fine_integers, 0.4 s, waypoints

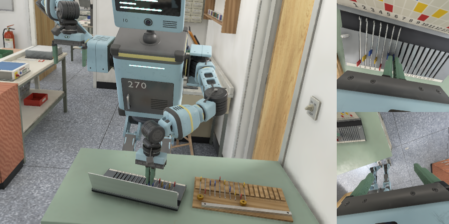R 365 -293 1171, 0 0 -100, 0 -100 0, 110. L 578 101 786, 1 0 -100, -16 -99 -1, 5. Base. Camera 1640 227 1477, -93 -7 -35, -10 99 8
36465,-29275,117056,-31412,0,-35,11000,57828,10061,78602,-31271,2453,-133,501,0,0,0

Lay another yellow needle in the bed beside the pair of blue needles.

36494,-29249,117100,-31418,-5,-23,11000,57624,12051,83602,-31279,2457,-269,751,28,45,6
